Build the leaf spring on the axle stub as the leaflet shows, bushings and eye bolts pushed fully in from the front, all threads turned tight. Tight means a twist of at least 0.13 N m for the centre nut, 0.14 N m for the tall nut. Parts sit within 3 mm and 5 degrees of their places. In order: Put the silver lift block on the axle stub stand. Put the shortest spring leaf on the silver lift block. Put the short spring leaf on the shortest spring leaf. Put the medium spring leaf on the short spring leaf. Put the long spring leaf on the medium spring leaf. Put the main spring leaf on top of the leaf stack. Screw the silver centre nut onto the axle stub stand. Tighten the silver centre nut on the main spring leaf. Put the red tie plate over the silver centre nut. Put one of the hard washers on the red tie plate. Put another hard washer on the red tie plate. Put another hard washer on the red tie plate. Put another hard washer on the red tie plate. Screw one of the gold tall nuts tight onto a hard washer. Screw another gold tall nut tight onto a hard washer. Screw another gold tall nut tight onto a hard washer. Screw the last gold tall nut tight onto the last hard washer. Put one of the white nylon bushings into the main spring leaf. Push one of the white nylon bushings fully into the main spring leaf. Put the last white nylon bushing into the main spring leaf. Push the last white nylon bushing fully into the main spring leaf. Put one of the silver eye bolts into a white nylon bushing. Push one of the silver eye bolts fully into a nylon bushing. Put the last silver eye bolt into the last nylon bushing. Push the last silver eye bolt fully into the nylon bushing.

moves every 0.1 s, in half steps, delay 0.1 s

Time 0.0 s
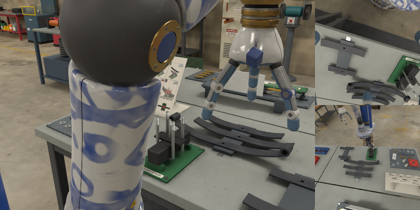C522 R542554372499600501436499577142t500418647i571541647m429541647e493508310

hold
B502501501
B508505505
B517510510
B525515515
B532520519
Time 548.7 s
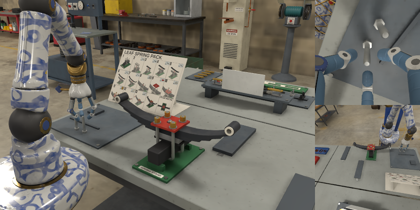C522 R420624526500600500562500578036t500474647i523513647m477513646e417509465

R500500500
Rt500503500i498499500m501499501
Rt500505500i496498500m503498501
Rt500505500i496498500m504498500
Rt500505500i496498500m505497500
Rt500505500i496498500m505497500
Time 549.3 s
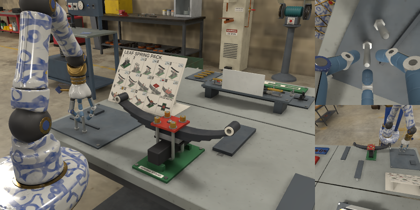C522 R420624527500600500562500578028t500479647i519511647m480512647e417510465

Rt500505500i496498500m505497500
Rt500505500i496498500m505497500
Rt500505500i496498500m505497500
Rt500505500i496497500m505497500
Rt500505500i495497500m505497500
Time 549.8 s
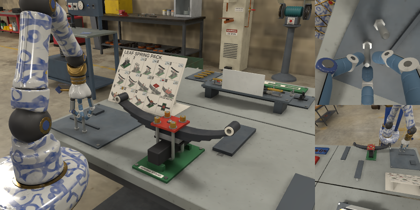C522 R420624527500600500562500578014t500487647i514508647m487507647e417510465

Rt500506500i495497500m505497500
Rt500501499i497499499m501499499
Rt500504497i495498497m506497496
Rt500507496i491495495m510494494
Ri492495495
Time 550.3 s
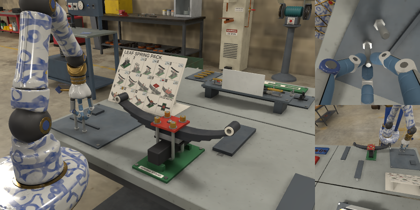C522 R420624527500600500562500578008t500489647i511506647m489506647e417510465

hold
hold
R502486500498500502500
R504472502494500503500
R514468505487500509500
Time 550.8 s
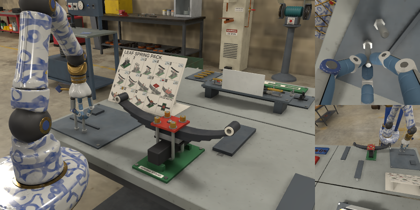C522 R421623527499600499562501578007t500490647i511506646m490506647e417509465

R527472511480500516500
R548484519476500522500
R566496525471500523500
R575506530470500523500
R577508530471500523500
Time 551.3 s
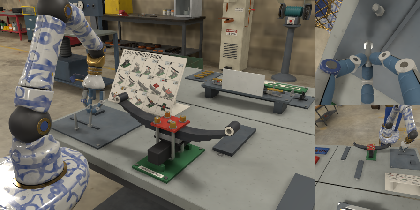C522 R431618531483596479560527575007t500490647i511506646m490506647e425515474

R575508530472500521500
R574510528472500521500
R570514527472500521500
R564516525472500521500
R541524514478498518500
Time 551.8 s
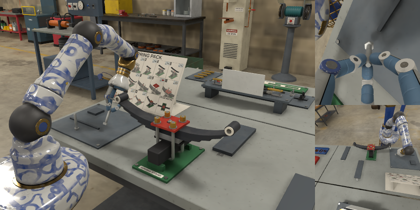C522 R450619538465582455551557564007t500490647i511506646m490506647e443537494

R519532506485500513500
R506530501491500505500
R502528502
R498526500
R498524500
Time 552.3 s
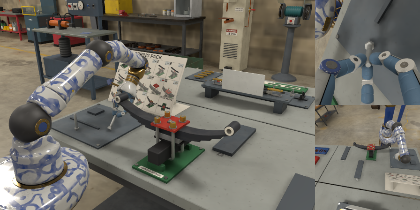C522 R454627539459574447546567558007t500490647i511506646m490506647e449554503

R500524500
R500526500
R500526498
R500526498
R500526500
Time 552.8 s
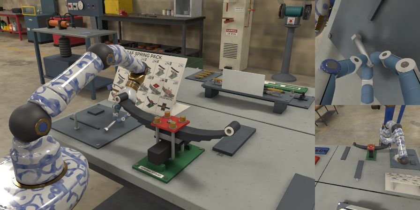C522 R454633539459574447546567558007t500492646i512506647m490505647e449557504

R500524500500500500500t500502499i492497497m508497496
R500514500t500499500i497500499m502500499
Rt500494501i505504502m495503501
Rt500493501i506505501m495504501
Rt500488501i510506501m491506500
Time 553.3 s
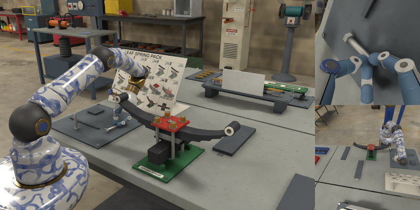C522 R454637539459574447546567558006t500490645i511506646m490505646e450559505

Rt500486501i511507500m489507500
Ri508505500
Ri504502500m495503500
hold
hold
hold
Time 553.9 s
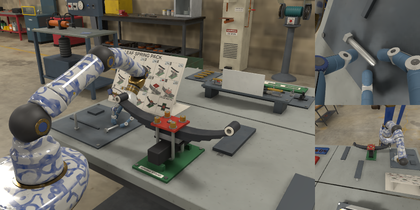C522 R454637539459574447546567558034t500475647i522512646m478512646e450559505

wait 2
R500498500
R500496500
R500490500509500495500
R498484498517500488500
R496478496524500480500
R497476494529500477500
